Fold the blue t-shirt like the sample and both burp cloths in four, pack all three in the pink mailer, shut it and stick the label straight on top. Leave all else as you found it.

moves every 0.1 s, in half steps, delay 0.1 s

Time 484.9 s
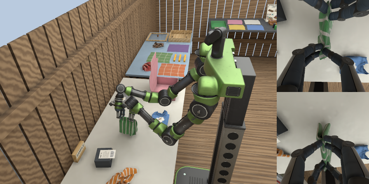C535 R447789571504600500534499594001t500492642i512509644m488510645e535756583 L470789564483598504530501595000t500506641i512492644m488490645e537772500

hold
hold
hold
hold
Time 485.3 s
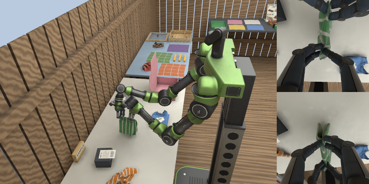C535 R447789571504600500534499594001t500492642i512509644m488510645e535756583 L470789564483598504530501595000t500506641i512492644m488490645e537772500

hold
hold
hold
hold
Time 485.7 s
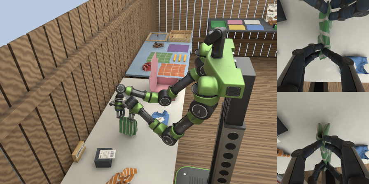C535 R447789571504600500534499594001t500492642i512509644m488510645e535756583 L470789564483598504530501595000t500506641i512492644m488490645e537772500

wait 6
R503504502498498503500 L505506503499498502500
R506512506495496504500 L508514510496496502500
R511524513491494506500 L512524519493494503500
R512532519490492508500 L514530527491492504500
R512536526488492509500 L515536533489492503500
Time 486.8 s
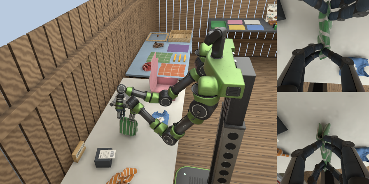C535 R448791572501600497531503595001t500492642i512509644m488510645e536757584 L470791566482598502528503596000t500506641i512492644m488490645e538772500

R512538531489494507500 L514538534488494504500
R513538533487498506500 L514538534488496504500
R511538535488500504500 L513538536488498504500
R511536535488500504500 L513538536488498504500
